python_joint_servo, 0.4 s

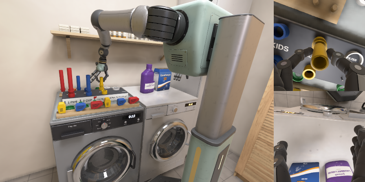R joints -24 110 19 142 -71 6 61, 327 -352 211, 0 0 -100, 0 100 0, 126, tips 0 -75 145, 23 74 147, 0 74 147, -23 74 147. L joints 100 20 -122 62 -61 13 -129, 709 212 151, 17 2 -98, 9 -100 -1, 24, tips 0 23 145, 23 -101 131, 0 -19 146, -23 -98 133. Torso joints 838. Base. Camera -304 613 409, 75 -58 -30, -59 -80 6
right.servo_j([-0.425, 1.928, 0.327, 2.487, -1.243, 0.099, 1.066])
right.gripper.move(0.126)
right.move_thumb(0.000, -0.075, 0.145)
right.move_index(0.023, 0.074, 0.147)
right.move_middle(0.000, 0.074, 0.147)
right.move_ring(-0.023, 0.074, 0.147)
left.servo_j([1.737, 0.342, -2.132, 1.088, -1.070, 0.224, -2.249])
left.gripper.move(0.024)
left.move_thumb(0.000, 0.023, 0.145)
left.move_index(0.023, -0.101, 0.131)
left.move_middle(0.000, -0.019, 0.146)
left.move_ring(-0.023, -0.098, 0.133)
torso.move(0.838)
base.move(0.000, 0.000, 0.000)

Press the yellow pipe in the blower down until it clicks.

right.servo_j([-0.422, 1.925, 0.325, 2.490, -1.245, 0.097, 1.067])
left.servo_j([1.753, 0.348, -2.128, 1.101, -1.082, 0.228, -2.247])
left.gripper.move(0.009)
left.move_thumb(0.000, 0.017, 0.144)
left.move_index(0.023, -0.092, 0.137)
left.move_middle(0.000, -0.013, 0.146)
left.move_ring(-0.023, -0.092, 0.138)
